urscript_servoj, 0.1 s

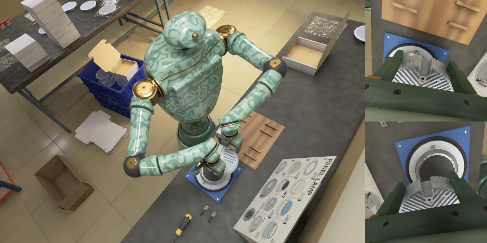R joints 82 48 -80 114 118 -115 -1, 434 -213 154, 1 -3 -100, -97 -23 0, 81. L joints 101 -1 -103 91 122 -93 43, 398 -70 151, 0 2 -100, 97 25 1, 81. Torso joints 347. Base. Camera 710 -404 1087, -51 23 -83, 61 77 -17
servoj([1.4294, 0.8395, -1.4044, 1.9907, 2.0546, -2.0086, -0.0092]) # right
rq_move(67) # right
servoj([1.7614, -0.0180, -1.8053, 1.5820, 2.1293, -1.6178, 0.7512]) # left
rq_move(68) # left
set_torso([0.347])
set_base([0.000, 0.000, 0.0000])

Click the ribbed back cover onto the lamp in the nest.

servoj([1.4199, 0.8417, -1.3941, 1.9972, 2.0604, -1.9932, -0.0326]) # right
rq_move(70) # right
servoj([1.7579, -0.0220, -1.7964, 1.5746, 2.1134, -1.6044, 0.7491]) # left
rq_move(70) # left
set_base([0.000, -0.002, -0.0040])
